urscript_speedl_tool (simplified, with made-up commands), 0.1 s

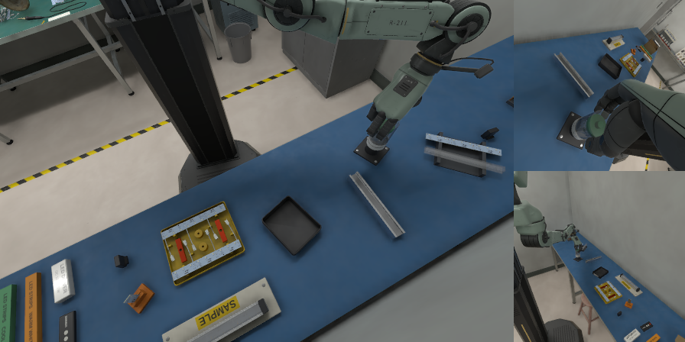R 317 552 427, 9 98 16, -77 17 -62, 51, tips 20 18 149, 31 89 149, 8 88 150, -14 48 80. Camera 689, -8 88 47, 100 9 0

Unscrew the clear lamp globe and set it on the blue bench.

speedl(in_tool([0.001, -0.002, 0.004, -0.08, -0.20, -1.03]), a=5)
rq_move(181)
set_thumb([0.001, 0.066, -0.011])
set_index([0.000, -0.037, -0.006])
set_middle([-0.001, -0.032, -0.010])
set_ring([0.000, 0.000, -0.010])
